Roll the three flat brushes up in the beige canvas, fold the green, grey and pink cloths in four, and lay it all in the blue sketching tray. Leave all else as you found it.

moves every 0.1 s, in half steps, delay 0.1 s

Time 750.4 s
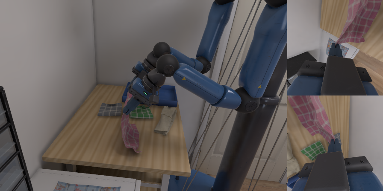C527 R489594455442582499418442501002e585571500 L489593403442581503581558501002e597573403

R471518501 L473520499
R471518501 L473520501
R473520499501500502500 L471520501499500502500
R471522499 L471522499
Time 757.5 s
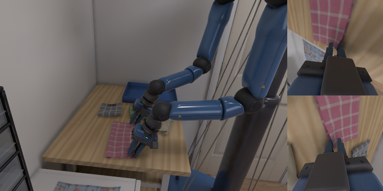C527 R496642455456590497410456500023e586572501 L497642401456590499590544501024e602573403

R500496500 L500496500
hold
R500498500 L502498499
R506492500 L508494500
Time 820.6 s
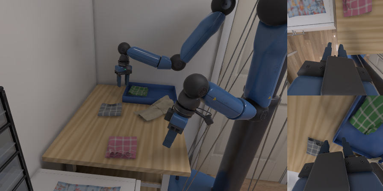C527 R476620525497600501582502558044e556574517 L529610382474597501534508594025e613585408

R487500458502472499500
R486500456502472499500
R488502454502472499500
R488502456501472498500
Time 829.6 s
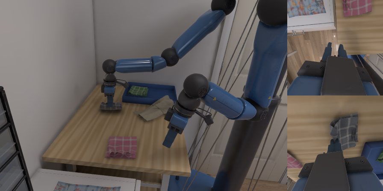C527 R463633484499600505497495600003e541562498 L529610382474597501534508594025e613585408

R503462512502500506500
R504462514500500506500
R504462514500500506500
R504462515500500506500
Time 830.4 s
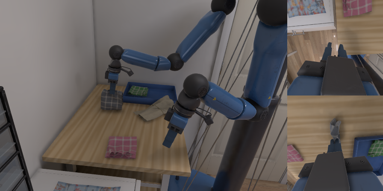C527 R465615490488599505499495600003e549569501 L529610382474597501534508594025e613585408

R514458521498502507500
R514462521498502507500
R516474523500502506500
R519482526500502506500
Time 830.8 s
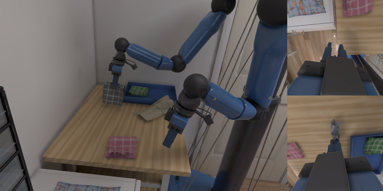C527 R468607495482598503501497600003e553572504 L529610382474597501534508594025e613585408

R520490530502502506500
R523494533503502505500
R531496537503502503500
R534498543503502503500
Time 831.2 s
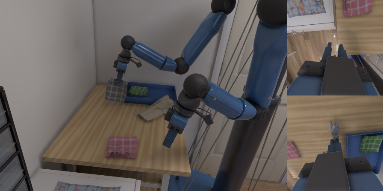C527 R473604502478597505502495600003e559576506 L529610382474597501534508594025e613585408

R537498546
R540498550502502501500
R542498551502502501500
R542500551503502503500
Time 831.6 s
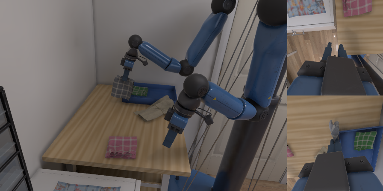C527 R481604512476597507503494600003e567579510 L529610382474597501534508594025e613585408

R544500548503502503500
R545498546503502503500
R545498544503502503500
R542500543502502501500
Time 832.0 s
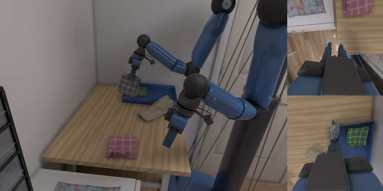C527 R491604523474596509505492600003e576583512 L529610382474597501534508594025e613585408

R541500539504502501500
R543500536506502500500
R545500536506502500500
R545500536506504498500
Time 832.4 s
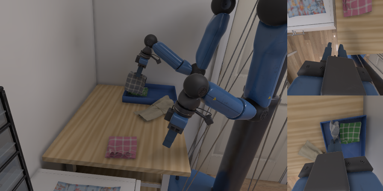C527 R500604532473595512506489599003e585585513 L529610382474597501534508594025e613585408

R546502533508504498500
R546502533508502500500
R545500531508502500500
R545500531508502500500
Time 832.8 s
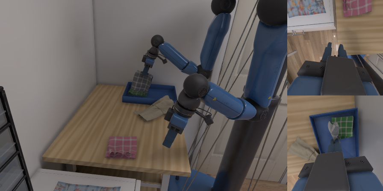C527 R510604539473595518508484598003e593586512 L529610382474597501534508594025e613585408

R543502530508504500500
R543502528508504500500
R542502526508502500500
R541502522508502498500
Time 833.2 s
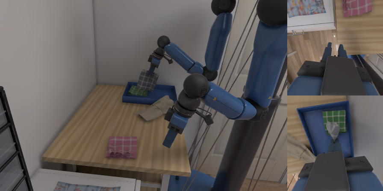C527 R520605546474593524510478597003e602586510 L529610382474597501534508594025e613585408

R541502522505502497500
R543502522505504495500
R545502521506504492500
R547504521506502492500
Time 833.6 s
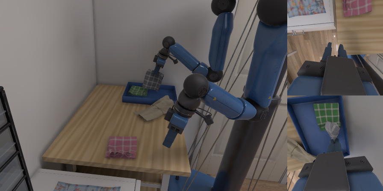C527 R529605551477593528511474596003e609586508 L529610382474597501534508594025e613585408

R546504519506502492500
R546504519508502492500
R542504518506502490500
R539504515506502492500
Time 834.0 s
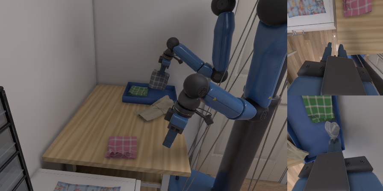C527 R539606555483593533511468594003e614585504 L529610382474597501534508594025e613585408

R535504514505502495500
R528502511505502495500
R519500508503502495500
R512500505
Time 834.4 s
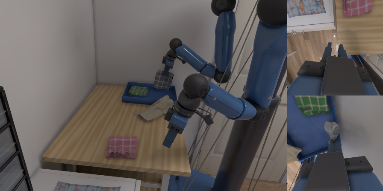C527 R546607558488592537510465593003e618584502 L529610382474597501534508594025e613585408

R507500502501500498500
hold
hold
hold
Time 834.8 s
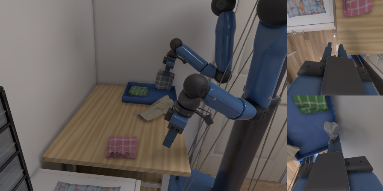C527 R547607558489592537510464593003e618584501 L529610382474597501534508594025e613585408

hold
hold
R499500488497500503500
R498500476495500503500
R497500466493500504500
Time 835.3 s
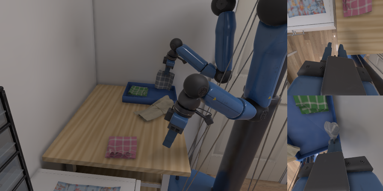C527 R547607557488593536510465593003e619584501 L529610382474597501534508594025e613585408

R495500458489500505500
R496500453487500505500
R496500452487500505500
R496498453487500505500
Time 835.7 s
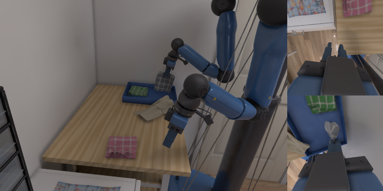C527 R546607549485594529511472595003e622583501 L529610382474597501534508594025e613585408

R496500460489500505500
R497500464488500503500
R497500466490498503500
R498502468490498501500
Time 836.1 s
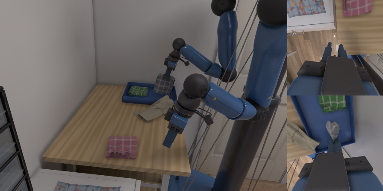C527 R545607539482596521512481597003e625582502 L529610382474597501534508594025e613585408

R498504468490498501500
R496504470490498501500
R497504474490498501500
R499504480492498502500
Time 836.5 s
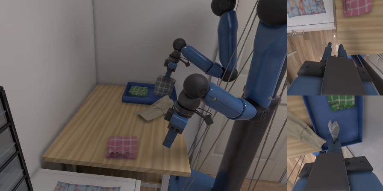C527 R545608532481597514511488599003e626582503 L529610382474597501534508594025e613585408

R498506486492498502500
R498510494496500499500
R499512498499500496500
R499514498498500494500
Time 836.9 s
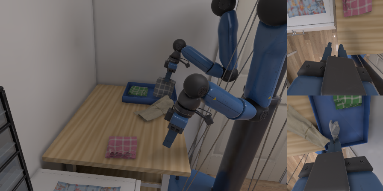C527 R545609529481598509510493599003e627582503 L529610382474597501534508594025e613585408

R500516500
R501512504501500496500
R503508510
R502508516501500498500
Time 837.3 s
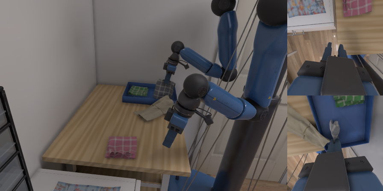C527 R545612529484598508509493599003e626582504 L529610382474597501534508594025e613585408

R502506522501500498500
R503506526501502498500
R503508526501500496500
R502510524501500496500
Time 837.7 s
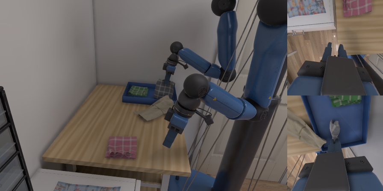C527 R545614534486599509510492599003e624582502 L529610382474597501534508594025e613585408

R502510524501500496500
R502512524501500496500
R502512524499500496500
R502514524499500496500
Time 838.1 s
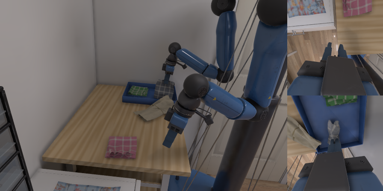C527 R545617539490599510509491599003e620583502 L529610382474597501534508594025e613585408

R502516524501500496500
R502518524501500496500
R502518524498500494500
R504520524497500495500
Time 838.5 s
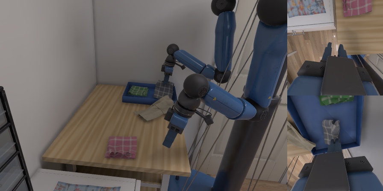C527 R546620544493599509509491599003e617584502 L529610382474597501534508594025e613585408

R502520524499500496500
R502522522499500496500
R504524522499500496500
R504522522497500497500
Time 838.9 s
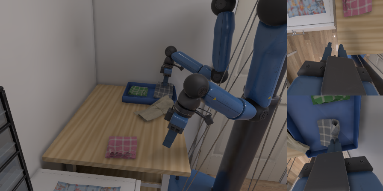C527 R546625550496600507508493599003e613585502 L529610382474597501534508594025e613585408

R502522522497500497500
R502524522497500497500
R501524520497500497500
R501522518497502497500
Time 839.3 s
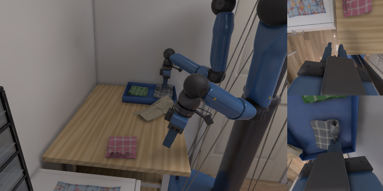C527 R547630555499600505508495600003e610585504 L529610382474597501534508594025e613585408

R502520516498500499500
R504518514498500499500
R501518512498500501500
R501516512498500501500
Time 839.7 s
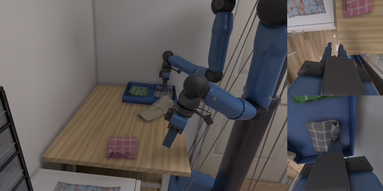C527 R547635558501600503508497600003e607586505 L529610382474597501534508594025e613585408

R503514510
R500512508498500501500
R499508504
R501502502
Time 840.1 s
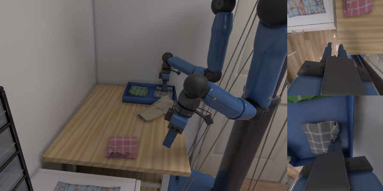C527 R547639561501600502508498600003e606586506 L529610382474597501534508594025e613585408

hold
hold
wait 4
R499502502500496500500
R497504505500492500500
